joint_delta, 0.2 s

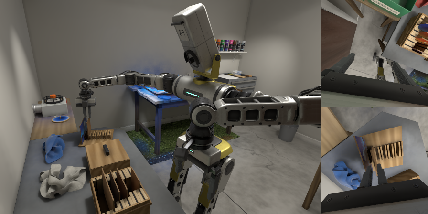R joints 80 74 -84 61 -90 85 105, 423 -588 170, 0 0 -100, -88 48 0, 15. L joints 130 60 -125 112 -72 84 -135, 400 280 281, 0 0 -100, 0 -100 0, 110. Torso joints 464. Base. Camera 737 530 650, -59 -72 -35, -78 62 4

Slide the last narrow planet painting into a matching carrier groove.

R481497496494506478497500 B500500500
